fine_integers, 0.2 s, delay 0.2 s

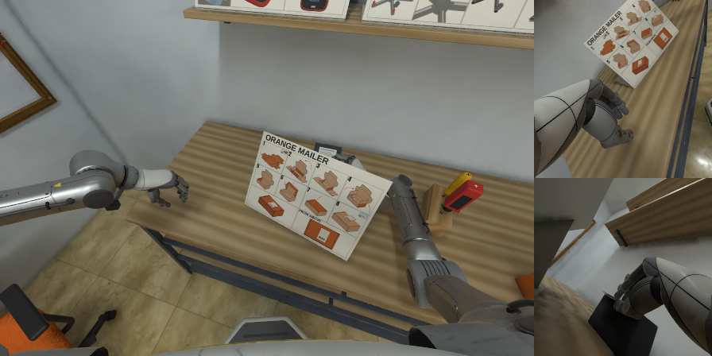R 714 -301 879, 69 58 -44, 34 28 90, 2, tips 17 39 134, 25 58 136, 6 59 135, -11 57 132. L 514 271 952, 2 -3 -100, -50 86 -3, 30, tips 15 -27 134, 24 -74 135, 7 -73 135, -12 -74 131. Base. Head -3 50. Camera 132 -3 1506, 64 -3 -77, -5 -100 0
71381,-30083,87878,9888,21210,13255,244,1668,3944,13449,2497,5760,13557,641,5856,13490,-1130,5696,13209,51395,27150,95220,-8134,30248,-509,2992,1477,-2743,13402,2445,-7371,13525,675,-7339,13503,-1150,-7423,13125,0,0,0,-513,8710

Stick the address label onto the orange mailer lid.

71410,-30051,87789,9907,21223,13250,0,2072,7155,11829,2093,3904,12597,547,4706,12975,-1131,5040,12902,51441,27149,95199,-8135,30249,-509,2982,1482,-2721,13348,2443,-7357,13496,674,-7360,13538,-1152,-7418,13128,23,-3,5,-534,8711
